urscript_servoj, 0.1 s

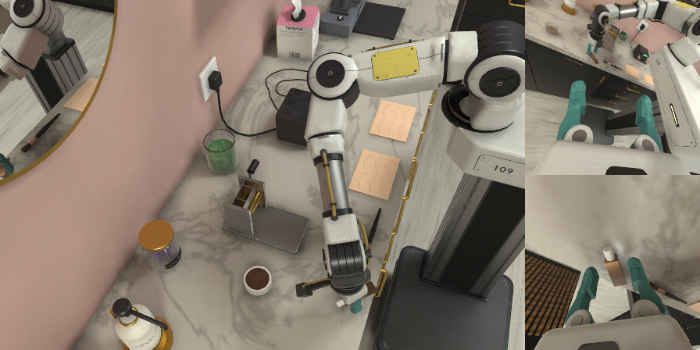R joints 81 99 61 104 81 -67 66, 371 -309 33, -11 9 -99, -64 -77 0, 42. L joints 21 30 5 119 -128 -81 -133, 368 107 315, -19 -89 -41, -96 7 29, 72. Torso joints 878. Camera 776 -272 938, -55 -28 -79, -39 92 -6
servoj([1.4097, 1.7248, 1.0567, 1.8194, 1.4073, -1.1760, 1.1539]) # right
rq_move(106) # right
servoj([0.3724, 0.5279, 0.0929, 2.0689, -2.2312, -1.4187, -2.3242]) # left
rq_move(0) # left
set_torso([0.878])

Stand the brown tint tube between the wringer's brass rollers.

servoj([1.4105, 1.7563, 1.0467, 1.7981, 1.3784, -1.1699, 1.1493]) # right
servoj([0.3725, 0.5300, 0.0929, 2.0684, -2.2313, -1.4181, -2.3254]) # left
